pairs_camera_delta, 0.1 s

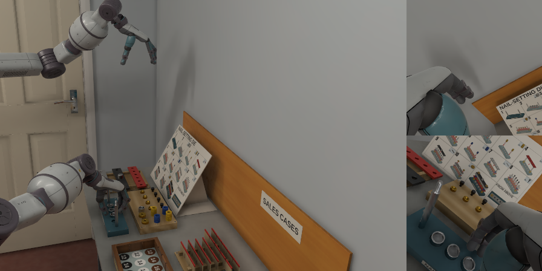R -364 297 1596, -2 94 35, 85 -17 49, 34, tips 21 29 153, 34 84 154, 9 84 155. L -293 -339 1798, -5 94 34, -89 11 -44, 119, tips 22 14 152, 30 -130 154, 6 -130 154. Base. Camera 888, 5 -94 -34

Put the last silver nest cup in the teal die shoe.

R: position x=+22 y=-22 z=+0 rotation rx=+0.0 ry=+0.9 rz=+0.3 grip=-1 thumb thumb_x=+0 thumb_y=+2 thumb_z=+0 index index_x=+0 index_y=+0 index_z=+0 middle middle_x=+0 middle_y=-1 middle_z=+0 | L: position x=+0 y=+0 z=+0 | base forward=+0 left=+0 turn_left=+0.0
